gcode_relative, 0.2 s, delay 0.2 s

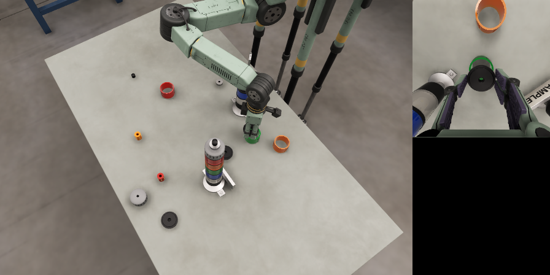R 483 299 75, 0 0 -100, 70 72 0, 57. Base. Camera 920 698 1117, -23 -39 -89, -84 54 -1

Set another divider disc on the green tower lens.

G91 G1 X-4.5 Y4.6 Z-6.4 A0.0 B0.0 C0.0 S53.1
